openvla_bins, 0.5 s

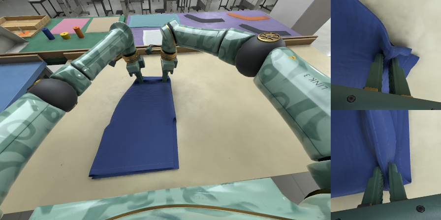R -5 -165 580, -13 55 82, -10 -83 54, 11. L -127 -157 574, 14 53 84, -11 -83 54, 11. Base. Head -6 57. Camera 420, 0 -54 -84

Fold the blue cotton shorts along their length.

133 126 126 130 127 128 5 134 126 126 127 129 129 4 128 128 128 128 128
